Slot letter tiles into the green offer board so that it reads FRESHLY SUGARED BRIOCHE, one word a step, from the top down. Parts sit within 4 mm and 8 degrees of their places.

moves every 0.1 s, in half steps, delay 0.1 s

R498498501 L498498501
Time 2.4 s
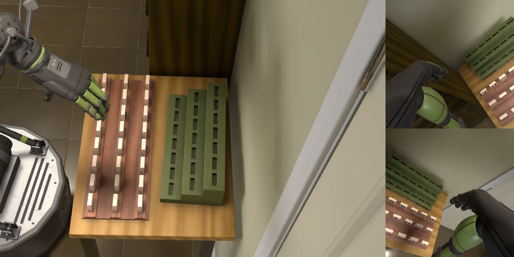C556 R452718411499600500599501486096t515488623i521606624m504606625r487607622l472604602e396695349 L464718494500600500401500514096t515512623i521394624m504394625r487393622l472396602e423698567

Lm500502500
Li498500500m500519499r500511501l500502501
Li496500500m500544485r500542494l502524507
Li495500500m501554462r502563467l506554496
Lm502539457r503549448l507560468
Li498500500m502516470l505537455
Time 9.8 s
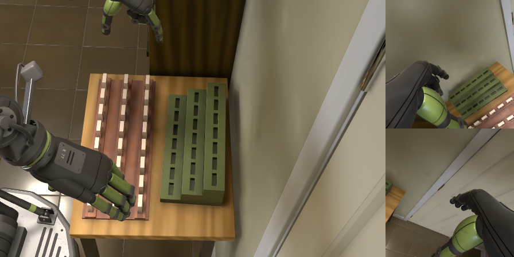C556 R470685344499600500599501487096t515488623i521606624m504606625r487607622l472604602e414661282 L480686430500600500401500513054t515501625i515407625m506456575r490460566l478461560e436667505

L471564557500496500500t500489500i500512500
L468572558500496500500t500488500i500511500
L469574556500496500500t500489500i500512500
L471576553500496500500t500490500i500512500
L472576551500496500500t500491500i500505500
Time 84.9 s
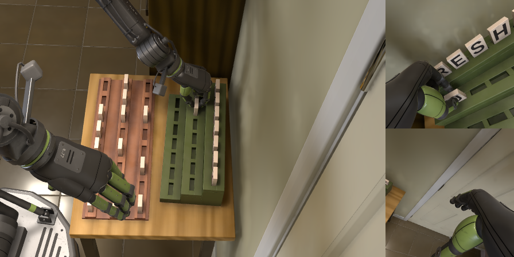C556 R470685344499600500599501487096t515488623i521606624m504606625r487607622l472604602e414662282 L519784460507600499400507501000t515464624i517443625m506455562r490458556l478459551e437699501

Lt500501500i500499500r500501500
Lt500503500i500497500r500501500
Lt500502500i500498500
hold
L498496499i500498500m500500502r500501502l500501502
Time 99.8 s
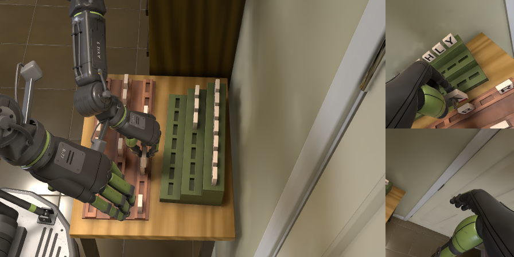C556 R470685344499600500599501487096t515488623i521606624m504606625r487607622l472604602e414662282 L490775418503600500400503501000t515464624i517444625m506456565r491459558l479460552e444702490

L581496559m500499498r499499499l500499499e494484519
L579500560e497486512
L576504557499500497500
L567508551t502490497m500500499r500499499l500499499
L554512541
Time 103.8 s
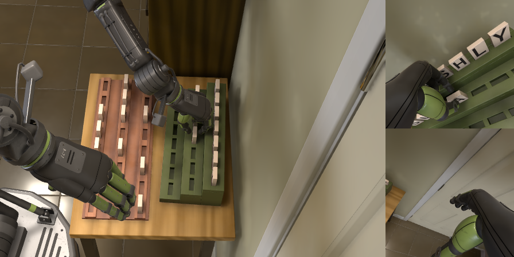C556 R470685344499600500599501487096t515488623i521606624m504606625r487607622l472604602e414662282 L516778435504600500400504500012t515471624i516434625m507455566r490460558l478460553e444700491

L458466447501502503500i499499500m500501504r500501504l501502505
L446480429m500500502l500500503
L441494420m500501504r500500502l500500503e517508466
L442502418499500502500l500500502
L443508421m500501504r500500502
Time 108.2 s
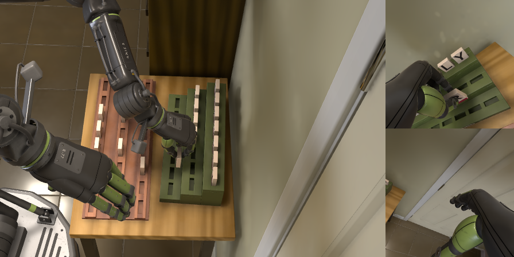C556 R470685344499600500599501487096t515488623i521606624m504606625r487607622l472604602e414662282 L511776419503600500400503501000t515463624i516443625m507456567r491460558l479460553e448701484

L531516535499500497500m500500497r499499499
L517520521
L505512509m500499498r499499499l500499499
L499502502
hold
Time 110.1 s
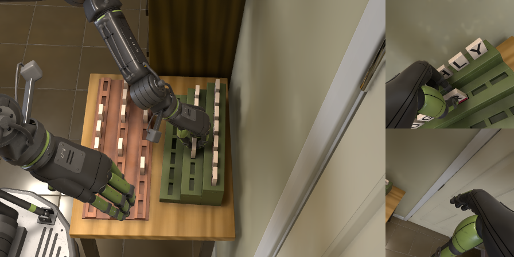C556 R470685344499600500599501487096t515488623i521606624m504606625r487607622l472604602e414662282 L516782425506600500400506504000t515463624i516443625m507455563r490457556l478458551e446704484

L499510502
L498508499
L498504499
hold
hold
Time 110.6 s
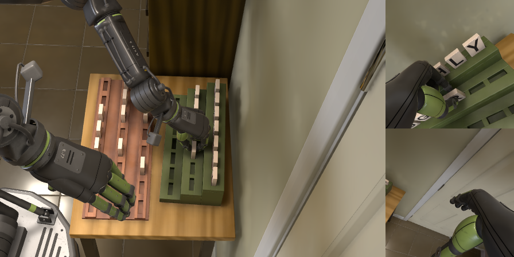C556 R470685344499600500599501487096t515488623i521606624m504606625r487607622l472604602e414662282 L517785426506600500400506504000t515463624i516443625m507455563r490457556l478458551e446706484

Lt500494498i501506498
Lt500499500i500502500
Lt500502500i500498500
Lt500503500i500497500
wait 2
L497494501
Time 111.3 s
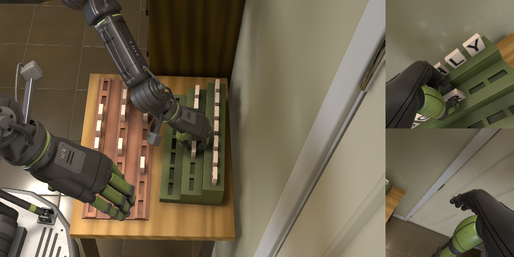C556 R470685344499600500599501487096t515488623i521606624m504606625r487607622l472604602e414662282 L517785426506600500400506504004t515467624i516440625m507455563r490457556l478458551e446706484

L496480500i499498500e506482502
L490464502t500505500i499494500m500501503r500501502l500501502e500476515
L470456513m500501504r500501504e489476535
L450460526499500502500t500505500m500501508r500503505l501502505
L427472538r500501506l500501503
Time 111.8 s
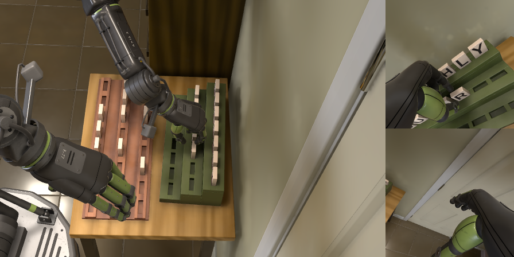C556 R470685344499600500599501487096t515488623i521606624m504606625r487607622l472604602e414662282 L509776430506600500400506504012t515472624i515434625m507457569r490460561l478460555e444700491

L413484545501500503500
L407494549500498504500m500500502r500499503l501502503e454488561
L407502549m499500502r500500502e451488557
L410506548500498504500m499500502r500500502l501501503
L410510546m500500502
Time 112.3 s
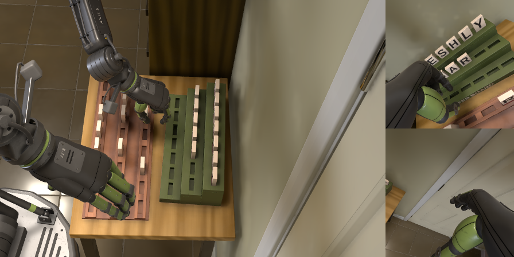C556 R470685344499600500599501487096t515488623i521606624m504606625r487607622l472604602e414662282 L486775442504600500400504503012t515473624i515434625m506457572r490460565l479462558e431697508

L409514546m500500502r500500501
L408516547500498504500l500499501
L410520548
L416524544
L430528537499500502500e460492522
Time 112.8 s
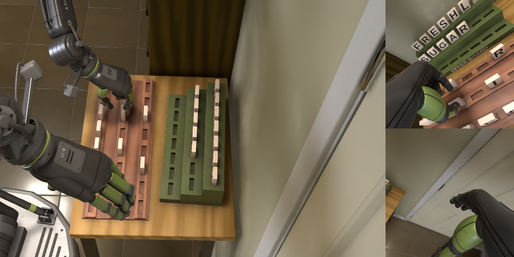C556 R470685344499600500599501487096t515488623i521606624m504606625r487607622l472604602e414662282 L462781455502600500400502502012t515473624i515433625m506457574r490460566l479461560e414696520

L445528526
L466526518
L478522510
L489512504
L498502499502500501500
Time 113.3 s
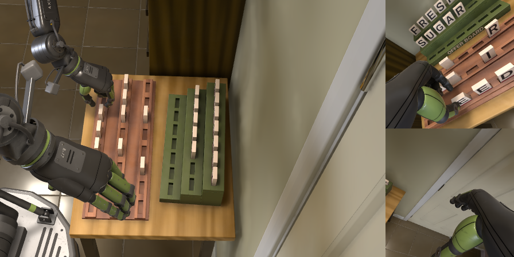C556 R470685344499600500599501487096t515488623i521606624m504606625r487607622l472604602e414662282 L454788460501600500400501502012t515473624i515433625m506457574r490460566l479461560e409696522

hold
hold
hold
L498506499
L498514499500498500500i500501500
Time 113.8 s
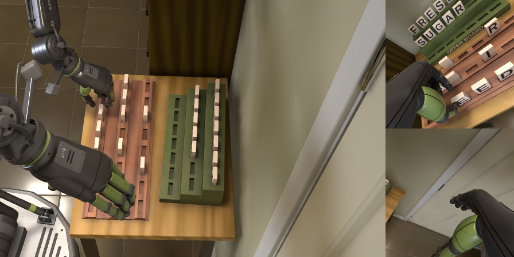C556 R470685344499600500599501487096t515488623i521606624m504606625r487607622l472604602e414662282 L454788460500600500400500501012t515473624i515433625m506457574r490460566l479461560e410697522

L498522499t501497500i501505499m500500499r500500499l500500499
L499524497t500497501i500505500m500499500r500501500l501500500
L498520499t500497500i500504500r500500501l501500500
L498512499t500496500i500504500m500500501r500500501
L498504499t500495500i501505500
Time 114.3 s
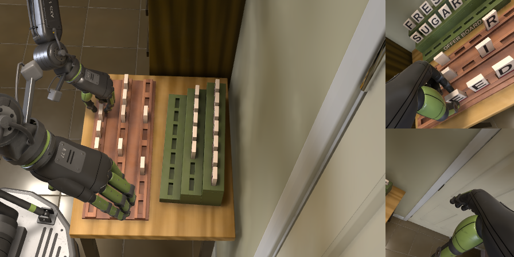C556 R470685344499600500599501487096t515488623i521606624m504606625r487607622l472604602e414662282 L454794459500600500400500501006t515469624i516439625m506456574r490460567l479461560e412700520

L498500499
Lt500496500i501504500
L498496499t500495500i499500500
L498486499t500497499i500504499m500500499r500500499
L501472498t500493497i501509497m500500497r500500497l500500498
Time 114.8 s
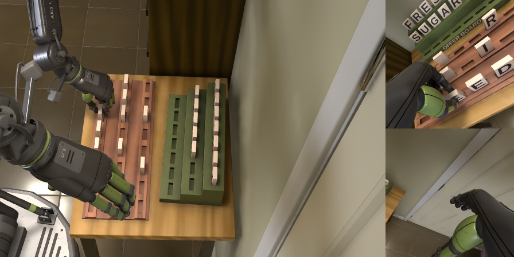C556 R470685344499600500599501487096t515488623i521606624m504606625r487607622l472604602e414662282 L454793459500600500400500501000t515464625i516441626m506457574r490460566l479461560e411700520

L511454490t501492497i502512496
L526442481t501491497i502510496m500500497r500500497l500500497
L545442467t501490497i502510497m500500497r500500497e529486488
L561446454m500500497r500500497l501500498e547494477
L570452448501500498500m500500497r500500497l501499498e556498470
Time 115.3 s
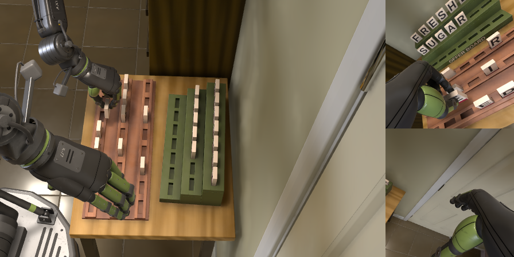C556 R470685344499600500599501487096t515488623i521606624m504606625r487607622l472604602e414662282 L463780453500600500400500501000t515465624i517444626m506456569r490460562l479461556e416696519

L571458446
L573462447m500500497r500499497l500500498
L573466447499500497500
L576470445m500500497r500499497l500500498
L576472444e558496446
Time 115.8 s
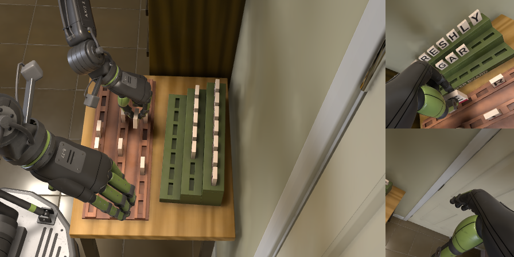C556 R470685344499600500599501487096t515488623i521606624m504606625r487607622l472604602e414662282 L484770438502600500400502500000t515465624i517444626m506456565r490459558l479460553e432697507

L576476444501500498500t502490497m500499498r499499498e558492442
L578478444500500496500m500499498l500499499
L576484444
L576490445r500498499l500499499
L575508447499500497500
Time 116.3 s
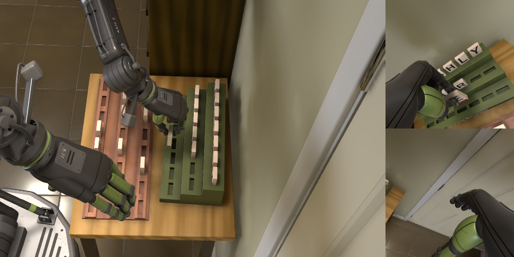C556 R470685344499600500599501487096t515488623i521606624m504606625r487607622l472604602e414662282 L506766422503600500400503501000t515465624i517444626m506455563r490458556l478459551e446697490

L566528452500500496500e531518428
L542546468e518526443
L519554486e508528462
L503550499
L497536501
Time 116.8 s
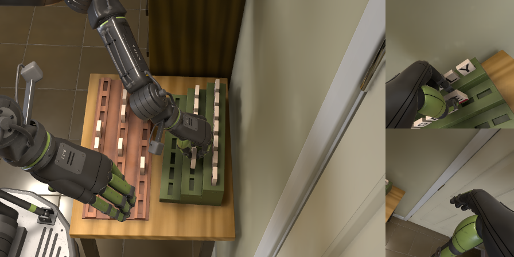C556 R470685344499600500599501487096t515488623i521606624m504606625r487607622l472604602e414662282 L516777414504600500400504501000t515465624i517444626m506455563r490457556l478459551e450703477

L497518503
hold
hold
hold
L498498499
L499502497499498497500
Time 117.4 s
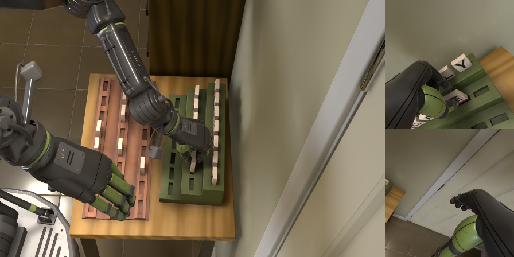C556 R470685344499600500599501487096t515488623i521606624m504606625r487607622l472604602e414662282 L516780415505600500400505501000t515465624i517444626m506455563r490457556l478459551e450705476

L499504497499496497500
L498506499
L497508501
L497510501
L497510501
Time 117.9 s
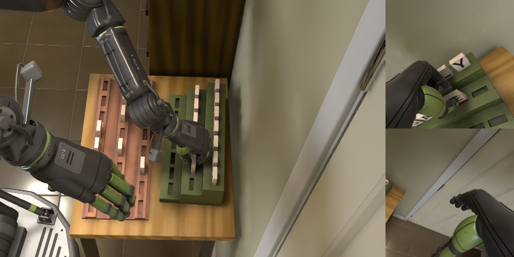C556 R470685344499600500599501487096t515488623i521606624m504606625r487607622l472604602e414662282 L516783414506600499400506499000t515465624i517444626m506455563r490457556l478459551e449706475

L497510501
L500506500
hold
L497498501
hold
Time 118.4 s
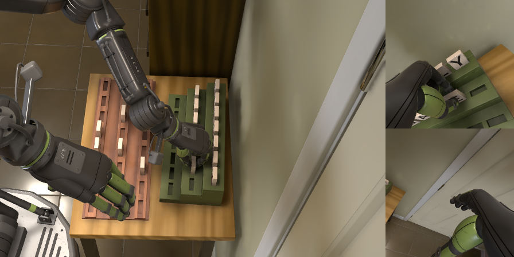C556 R470685344499600500599501487096t515488623i521606624m504606625r487607622l472604602e414662282 L516784414506600499400506499000t515465624i517444626m506455563r490457556l478459551e449707475

hold
Lt501495499i500505499
Lt500501500i500501500
Lt500502500i500498500
Lt500504500i500496500
hold
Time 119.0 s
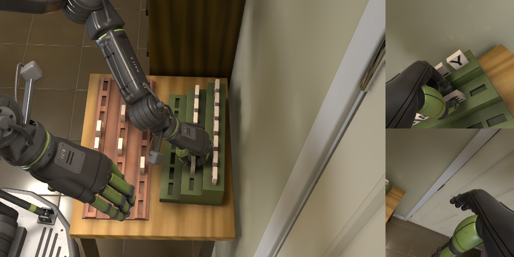C556 R470685344499600500599501487096t515488623i521606624m504606625r487607622l472604602e414662282 L516784414506600499400506499004t515467624i517442626m506455563r490457556l478459551e449707475

Lt500501500i499496500m500500501r500501501l500500501
Lt500499500m500500502l500501501
Li499496500
L499490502i500496500r500500501
L497476501i500495500
L486462503499500502500t500505500i499493500m500501503r500501502l501501503
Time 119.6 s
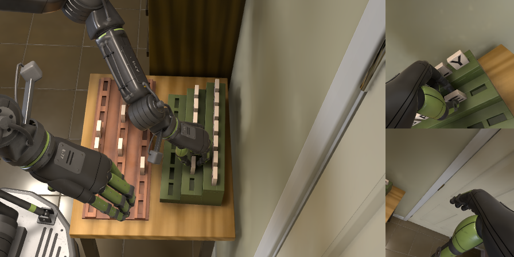C556 R470685344499600500599501487096t515488623i521606624m504606625r487607622l472604602e414662282 L516782414506600499400506499006t515468624i516437625m506455565r490458557l478459552e449707476

L466456509i499496500m500501505r500503503
L443462517m500499504r500501506e490476544
L423474523m500499504r500500505l500500502e483482549
L411488525501502503500i500501500m500500502e476494551
L406500527500502504500m500500502r500500502l500500502e473500547
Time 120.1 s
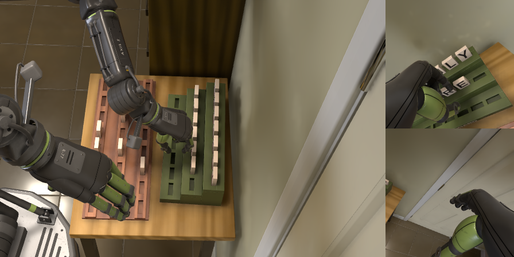C556 R470685344499600500599501487096t515488623i521606624m504606625r487607622l472604602e414662282 L500774419505600499400505499013t515472624i515433625m507456571r490460564l478460556e445702488

L406504527500502504500m500500502r500500502
L406506525r500500502l500500502
L408512526501500503500m500500502
L410516527501500503500l501500502e471508531
L409518524500502504500m500501501e473508528
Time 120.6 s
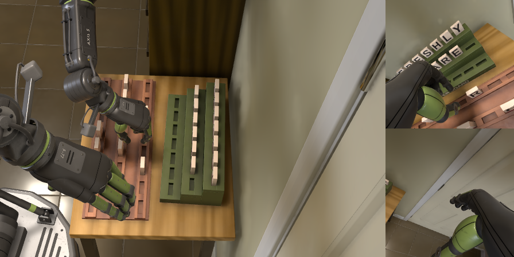C556 R470685344499600500599501487096t515488623i521606624m504606625r487607622l472604602e414662282 L475777426503600499400503500013t515473624i515434625m507456573r490460566l478461559e437704499

L409522524m500501501e469514526
L419526522501500503500e472518520
L433528519501500503500
L452528514
L470526509
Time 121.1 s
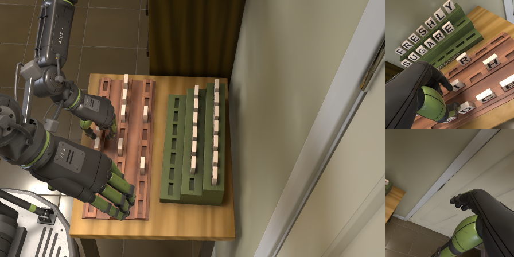C556 R470685344499600500599501487096t515488623i521606624m504606625r487607622l472604602e414662282 L455785432500600500400500501012t515473624i515434625m507457574r490460566l479461559e429709505

L484518502
L494508499
hold
hold
L500506500
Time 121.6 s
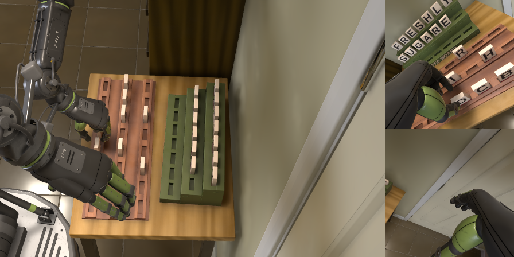C556 R470685344499600500599501487096t515488623i521606624m504606625r487607622l472604602e414662282 L453787432500600500400500501012t515473624i515434625m507457574r490460566l479461559e428710505

L500516500t500499500
L498524499t500495499i500505499m500500499r500500499l500500499
L497526501t500495500i500504500m499500500r499500500l500501500
L497520501501500498500i500504500r500500501
L498512499t500497500i500503500m500500501r500500501l500500501
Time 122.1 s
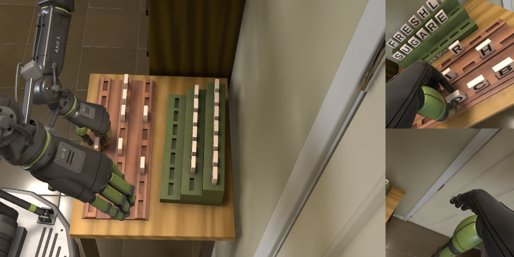C556 R470685344499600500599501487096t515488623i521606624m504606625r487607622l472604602e414662282 L454793432501600500400501501006t515468624i515438625m506457574r490460566l479461559e428713503

L498506499t500496500i500504500
Lt500496500i500504500
Lt500496500i501504500
L500496500t500498500i500503500e507494499
L500484500t500497499i500504499m500500499r500500499l500500499
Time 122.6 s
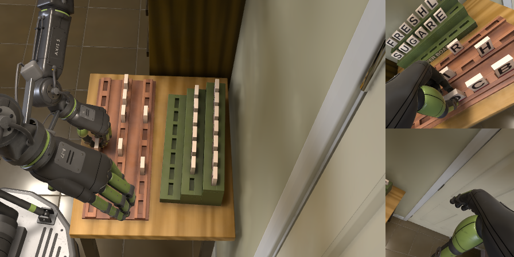C556 R470685344499600500599501487096t515488623i521606624m504606625r487607622l472604602e414662282 L454794432501600500400501501000t515465625i516441626m506457574r490460567l479461560e428713503

L501470498t501492497i501508497m500500497r500500497l500500497
L506450496t501490496i502509496l501500497
L520432489t501489497i502509497m500500497r500500497
L541424481t501490497m500500497r500500497l501499498e527464494
L560426471m500500497r500500497l501499498e538460484
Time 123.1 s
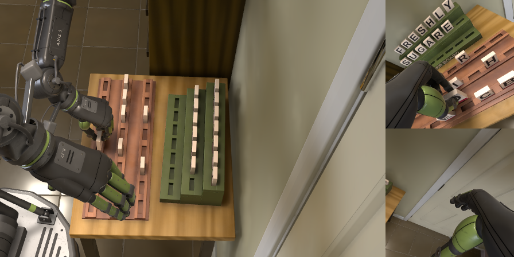C556 R470685344499600500599501487096t515488623i521606624m504606625r487607622l472604602e414662282 L459780430501600500400501501000t515463624i517442625m507457570r490460563l479460556e431707504

L572434464i501510497m500500497r500500497l500500498e540468474
L580442460501500498500m500500497r500500497l500500498e540474467
L583450459e541476461
L585458458499500497500m500500497r500499497l500499498e538480457
L591468456500500496500e538486453
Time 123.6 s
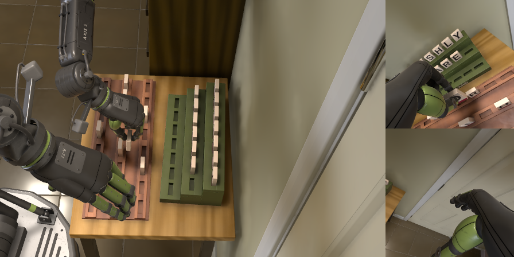C556 R470685344499600500599501487096t515488623i521606624m504606625r487607622l472604602e414662282 L481765419502600500400502501000t515463624i516442626m507456566r490460558l479460553e442699494

L592478457500500496500e536490446
L592488457m500499498r499499499l500499499e533496443
L592502457499500497500e529504436
L587524459498500495500e525514432
L577544463r500499499l500500499
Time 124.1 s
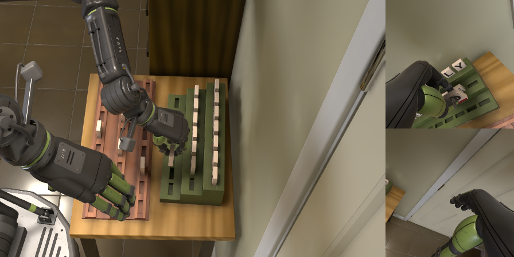C556 R470685344499600500599501487096t515488623i521606624m504606625r487607622l472604602e414661282 L507765407504600500400504501000t515463624i516442626m507455563r490458557l478458551e451699478

L552558475
L530562487
L512554497
L502540501
L499520502
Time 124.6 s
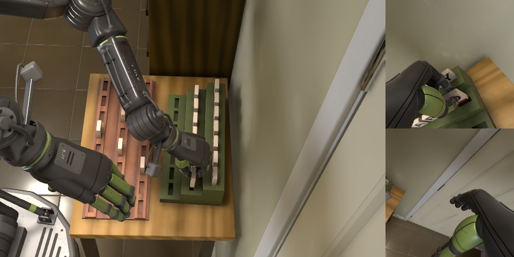C556 R470685344499600500599501487096t515488623i521606624m504606625r487607622l472604602e414661282 L516779402505600499400505501000t515463624i516442626m507455563r490458556l478458551e451707467

hold
hold
hold
L497498503501500498500
L495502502502500496500
L493506501
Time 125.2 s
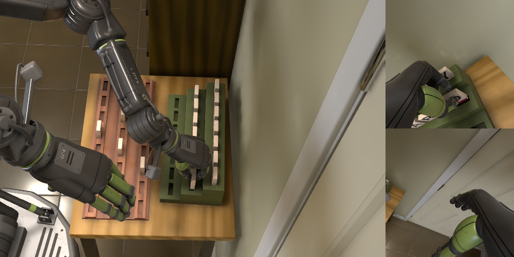C556 R470685344499600500599501487096t515488623i521606624m504606625r487607622l472604602e414662282 L516780403506600500400506501000t515463624i516442626m507455563r490458556l478458551e451708467

L495508502501500498500
L497508503
L499510502
L499510502
L497508501
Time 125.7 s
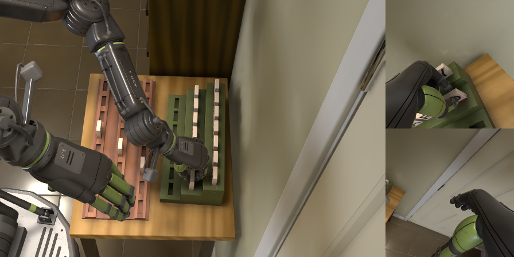C556 R470685344499600500599501487096t515488623i521606624m504606625r487607622l472604602e414662282 L515783403507600501400507501000t515463624i516442626m507455563r490458556l478458551e451710467

L498506499e501502494
Lt502491497r500499500e502498494
hold
L497500501
hold
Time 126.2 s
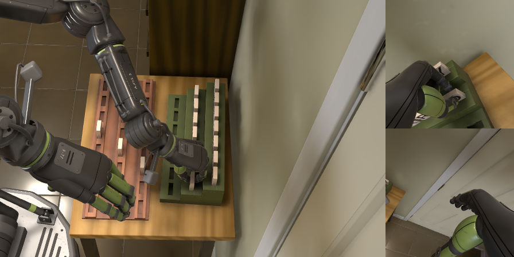C556 R470685344499600500599501487096t515488623i521606624m504606625r487607622l472604602e414662282 L515785403507600500400507501000t515463624i516442626m507455563r490457556l478458551e451710466

hold
Lt501492498i501509497
Lt501497499i501504499
Lt500501500i500499500
Lt500502500i500497500
Lt500503500i499497500
hold
L499496502i500499500
L497486501
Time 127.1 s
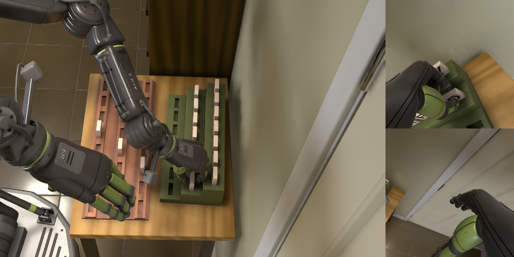C556 R470685344499600500599501487096t515488623i521606624m504606625r487607622l472604602e414662282 L515785403507600500400507501004t515467624i516440626m507455563r490457556l478458551e451710466

L497470503t500501500i500497500
L480458502t500505500i499494500m500500502r500502503l501501504
L455454503t500505500i499495500m500501507r500501503l500501503
L427464503499500502500t500504500m500501505r500502507l501502505e496484535
L404480505r500500504l500501503e491492535
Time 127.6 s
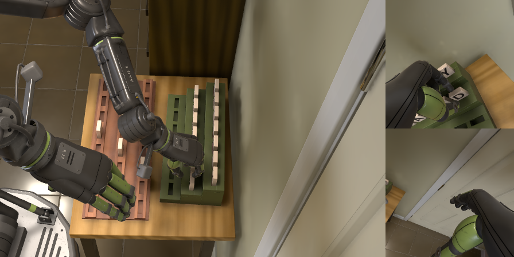C556 R470685344499600500599501487096t515488623i521606624m504606625r487607622l472604602e414662282 L509776403507600500400507501011t515471624i515434626m507456568r490458559l478460554e450706473

L394494504500500504500m500501504r500500504e488502532
L392504504r500500502l500500502
L394510504500500504500r500500502
L394516504499500506500m499500502r500500502l501500502e484524513
L394522504m499499502r500501501e484526506
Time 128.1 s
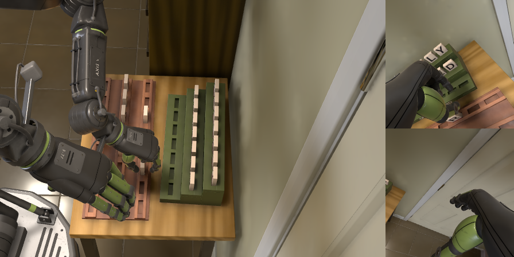C556 R470685344499600500599501487096t515488623i521606624m504606625r487607622l472604602e414662282 L480776404504600500400504501012t515472624i515433626m507458572r490459564l478461558e446710480

L396526503500500504500r500501501l501500501e485530500
L407528504m500499501l500500501e484534497
L425530503501500503500e485534496
L449530502e487528494
L469528502499500502500e490520493
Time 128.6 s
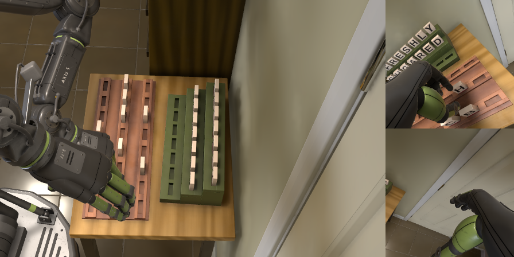C556 R470685344499600500599501487096t515488623i521606624m504606625r487607622l472604602e414662282 L456784405501600500400501501012t515472624i515433626m506457574r490460566l478461559e442718480

L485520500
L494508499
hold
hold
L499506502
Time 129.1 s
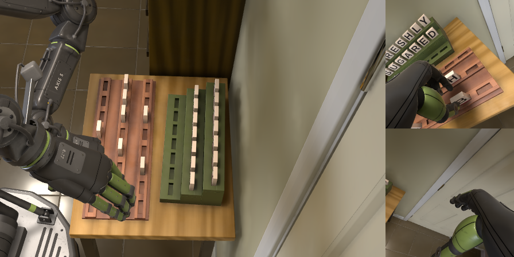C556 R470685344499600500599501487096t515488623i521606624m504606625r487607622l472604602e414662282 L453788405501600500400501501012t515472624i515433626m506457574r490460566l478461559e441720479

L499514502t500501500i500501499
L500520500t500496500i500506499m500500499
L500522500i500505500m500500501
L499518502m500500501
L497512501t500497500i500504500
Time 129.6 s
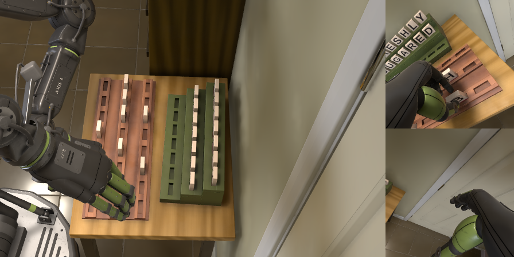C556 R470685344499600500599501487096t515488623i521606624m504606625r487607622l472604602e414662282 L453793405500600500400500501006t515469624i515438625m506457574r490460566l478461559e440722479

Lt500497500i501505500
L499500502t500497500
Lt500497500i501504500
L499496502t500496500i500503500
L499486502t500498499i500503499m500500499
